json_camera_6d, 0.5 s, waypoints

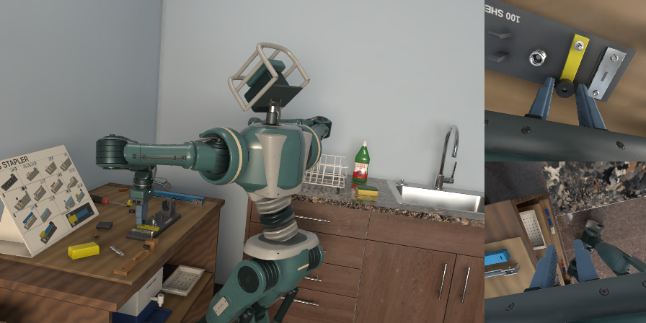R 40 37 1917, -9 98 19, 97 13 -20, 25. L -363 209 1512, -9 98 19, -14 18 -97, 31. Base. Camera 577, 9 -98 -19
{"right": {"position": [0.040, 0.037, 1.917], "rotation": [0.215, -0.165, 0.963, 0.972, 0.127, -0.195], "gripper": 0.025}, "left": {"position": [-0.363, 0.209, 1.512], "rotation": [0.986, 0.114, -0.120, -0.139, 0.177, -0.974], "gripper": 0.031}, "base": [0.000, 0.000, 0.000]}

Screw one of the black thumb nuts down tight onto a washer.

{"right": {"position": [0.040, 0.037, 1.917], "rotation": [0.215, -0.165, 0.963, 0.973, 0.127, -0.195], "gripper": 0.025}, "left": {"position": [-0.363, 0.208, 1.512], "rotation": [0.563, -0.108, 0.819, 0.822, 0.174, -0.542], "gripper": 0.031}, "base": [0.000, 0.000, 0.000]}
